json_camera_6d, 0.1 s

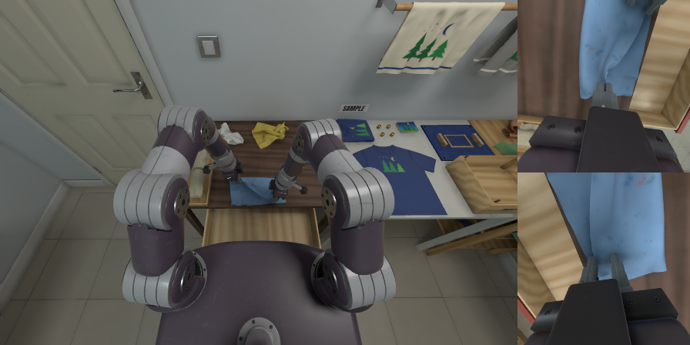R 70 106 917, -21 50 84, 11 -84 53, 25. L -90 35 889, 21 52 83, 0 85 -53, 2. Base. Head 0 57. Camera 1631, 0 -54 -84
{"right": {"position": [0.070, 0.106, 0.917], "rotation": [-0.971, -0.206, -0.120, 0.111, -0.838, 0.534], "gripper": 0.025}, "left": {"position": [-0.090, 0.035, 0.889], "rotation": [0.977, -0.109, -0.181, -0.004, 0.847, -0.531], "gripper": 0.002}, "base": [0.000, 0.000, 0.000], "head": [0.002, 1.001]}

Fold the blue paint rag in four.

{"right": {"position": [0.071, 0.107, 0.919], "rotation": [-0.971, -0.205, -0.121, 0.111, -0.840, 0.532], "gripper": 0.025}, "left": {"position": [-0.090, 0.035, 0.889], "rotation": [0.977, -0.109, -0.181, -0.004, 0.847, -0.531], "gripper": 0.000}, "base": [0.000, 0.000, 0.000], "head": [0.003, 1.001]}
